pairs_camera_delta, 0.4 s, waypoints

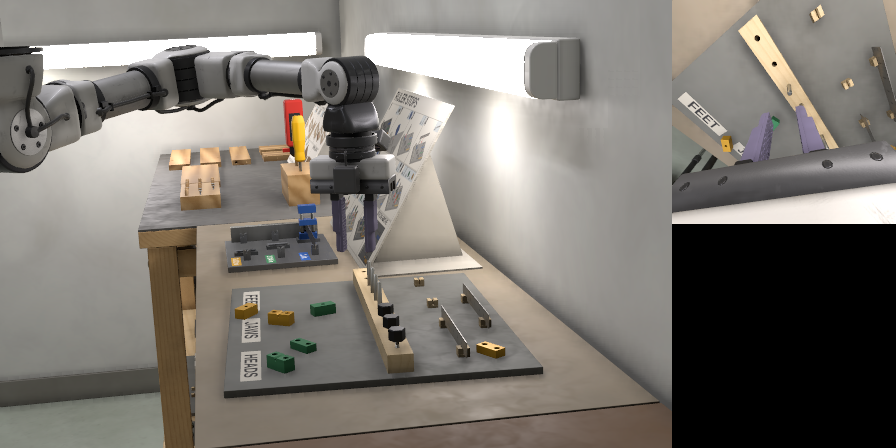R 28 26 1342, 5 98 21, 96 1 -28, 30. Base. Camera 404, -5 -98 -21

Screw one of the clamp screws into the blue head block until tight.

position x=+31 y=+37 z=-133 rotation rx=+0.4 ry=+8.1 rz=+1.8 | base forward=+0 left=+0 turn_left=+0.0
